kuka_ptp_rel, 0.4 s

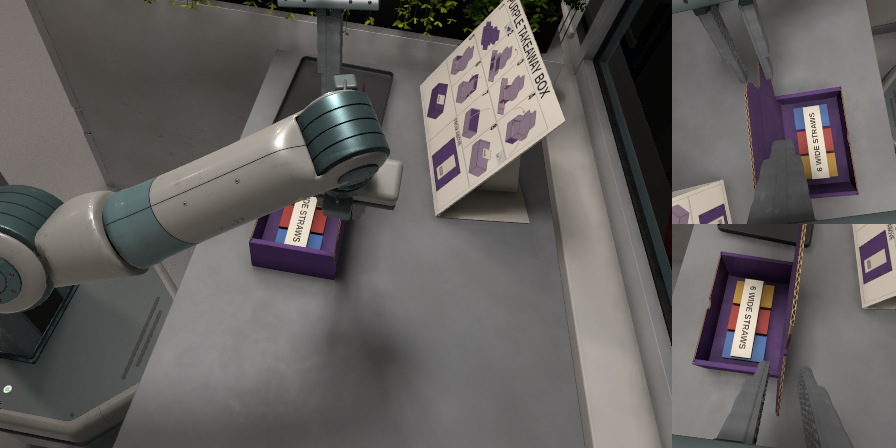R joints 44 8 -24 76 49 -102 -59, 695 -63 1022, 0 44 -90, 100 -1 0, 30. L joints 57 23 -49 97 64 -98 -33, 650 63 1116, 10 -31 -95, -99 -2 -10, 0. Torso joints 919. Base. Camera 721 -516 1565, -4 61 -79, 99 16 7

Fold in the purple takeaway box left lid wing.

R: PTP_REL {A1 -1.64, A2 -2.11, A3 -1.99, A4 -5.30, A5 -2.11, A6 6.13, A7 -2.35}
L: PTP_REL {A1 2.41, A2 -1.74, A3 -0.12, A4 -6.73, A5 0.22, A6 1.02, A7 -4.12}
L: GRIP(0.4)
